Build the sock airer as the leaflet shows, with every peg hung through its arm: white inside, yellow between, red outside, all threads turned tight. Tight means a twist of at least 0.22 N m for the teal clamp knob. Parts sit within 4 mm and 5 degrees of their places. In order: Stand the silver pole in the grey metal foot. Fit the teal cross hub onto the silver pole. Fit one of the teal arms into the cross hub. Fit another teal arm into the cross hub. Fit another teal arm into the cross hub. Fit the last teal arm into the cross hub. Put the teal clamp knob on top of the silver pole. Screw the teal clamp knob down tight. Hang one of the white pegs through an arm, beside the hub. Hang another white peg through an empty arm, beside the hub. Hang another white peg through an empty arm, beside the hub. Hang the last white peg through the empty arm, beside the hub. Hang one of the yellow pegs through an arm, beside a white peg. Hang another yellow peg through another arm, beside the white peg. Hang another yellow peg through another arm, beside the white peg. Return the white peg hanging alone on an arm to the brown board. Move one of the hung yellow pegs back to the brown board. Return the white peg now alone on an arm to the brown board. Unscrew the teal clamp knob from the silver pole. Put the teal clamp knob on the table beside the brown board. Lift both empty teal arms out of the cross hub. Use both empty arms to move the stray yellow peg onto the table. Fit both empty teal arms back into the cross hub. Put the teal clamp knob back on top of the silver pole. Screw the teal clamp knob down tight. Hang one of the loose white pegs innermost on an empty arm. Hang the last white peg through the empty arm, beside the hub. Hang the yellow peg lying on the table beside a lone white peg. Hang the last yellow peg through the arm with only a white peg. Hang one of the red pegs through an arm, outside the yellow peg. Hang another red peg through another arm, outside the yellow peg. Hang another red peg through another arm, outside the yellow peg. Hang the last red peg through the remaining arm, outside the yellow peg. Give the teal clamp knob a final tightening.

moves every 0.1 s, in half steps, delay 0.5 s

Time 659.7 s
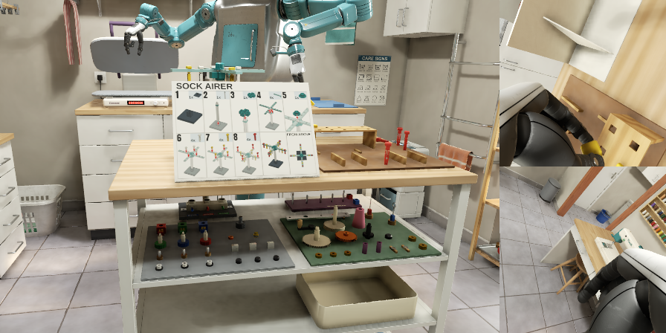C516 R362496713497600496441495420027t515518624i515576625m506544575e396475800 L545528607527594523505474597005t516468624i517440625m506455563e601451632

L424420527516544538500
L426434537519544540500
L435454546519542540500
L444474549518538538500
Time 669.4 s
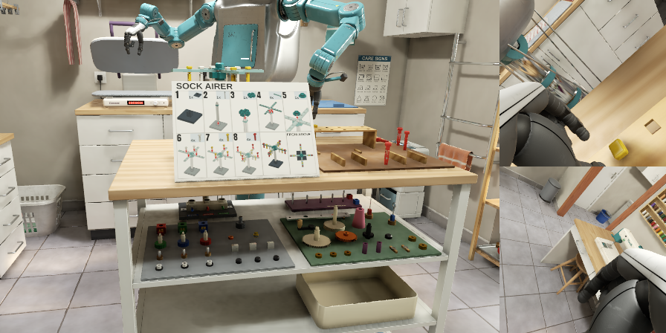C516 R362496713497600496441495420027t515518624i515576625m506544575e396475800 L559551609501600501520501402017t515476625i515431625m507457574e594462628

L508506504
L517516508498498501500
L519528511
L516534509
L508532504
L503524501
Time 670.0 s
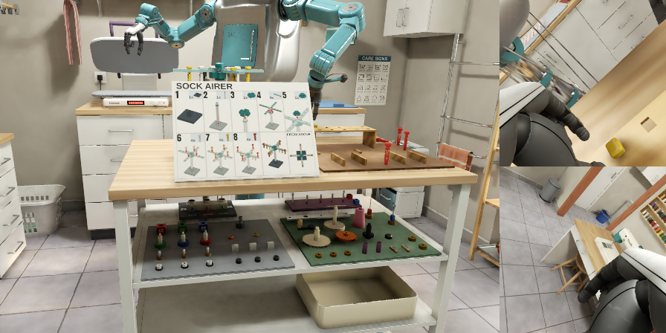C516 R362496713497600496441495420027t515518624i515576625m506544575e396475800 L559552608500600500519500402017t515476625i515431625m507457574e594462628

L500514500
hold
L500502500t500498500
Lt500494500i500504500
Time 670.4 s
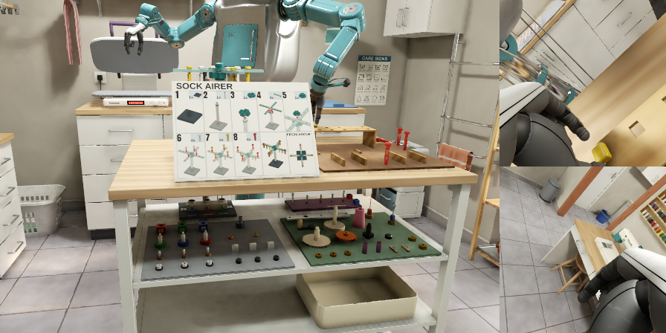C516 R362496713497600496441495420027t515518624i515576625m506544575e396475800 L563557610500600500519500402017t515476625i515431625m507457574e595463628

hold
Lt500494500
Lt500494499i500504500
Lt500494499i500504500
